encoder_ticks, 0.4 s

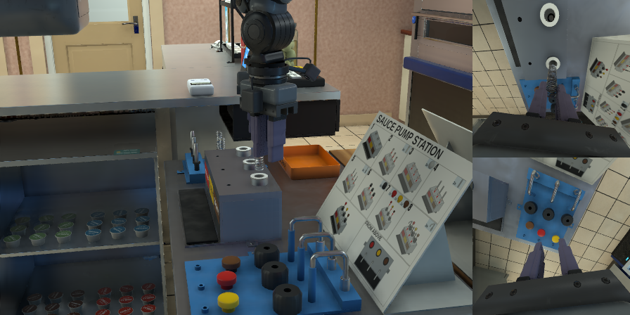R joints 97 68 -110 111 -77 -2 -77, 415 -384 273, 0 0 -100, 49 -87 0, 29. L joints 88 -4 -105 75 -67 7 64, 453 -118 246, -5 -17 -98, 96 -27 -1, 20. Torso joints 580. Base. Camera 217 -1286 561, 15 94 -31, 99 -16 -2
3154,2824,801,3312,1173,2023,1168,29,3052,2001,857,2898,1291,2126,2780,20,580,0,0,2048

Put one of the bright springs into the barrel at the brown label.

3154,2825,801,3312,1173,2024,1168,29,3045,2002,853,2896,1298,2120,2776,15,580,0,0,2048
